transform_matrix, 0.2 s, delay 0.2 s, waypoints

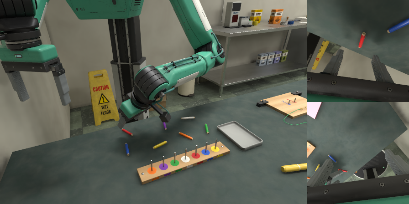R 574 56 229, 0 0 -100, 0 -100 0, 110. L 392 186 58, -27 -50 -82, 88 -47 0, 60. Camera 898 416 421, -85 -23 -47, -24 97 -4
right matrix: 1.000 0.001 -0.002 0.574 0.001 -1.000 -0.002 0.056 -0.002 0.002 -1.000 0.229; gripper: 0.110
left matrix: 0.383 0.885 -0.266 0.392 0.729 -0.466 -0.500 0.186 -0.567 -0.003 -0.824 0.058; gripper: 0.060

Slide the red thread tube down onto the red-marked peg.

right matrix: 1.000 0.001 -0.001 0.574 0.001 -1.000 -0.001 0.056 -0.001 0.001 -1.000 0.229
left matrix: 0.383 0.885 -0.266 0.393 0.730 -0.466 -0.500 0.187 -0.567 -0.002 -0.824 0.054
